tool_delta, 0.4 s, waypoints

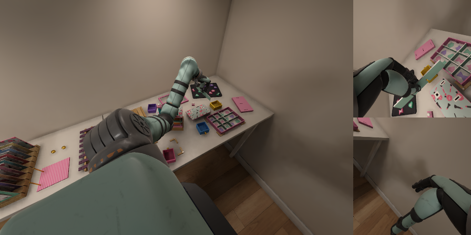R 420 400 -29, 0 100 0, 82 0 57, 81, tips 13 -10 103, 18 89 104, 3 90 105. L 138 433 575, 2 100 5, -89 4 -45, 0, tips 13 -33 104, 17 -43 105, 4 -44 106. Base. Head 55 47. Camera 636, -4 76 65, 100 5 0

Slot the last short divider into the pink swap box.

R500500500500500500500t500500500 L568421500503499501500t503486495i499509496m500506497 B500500500
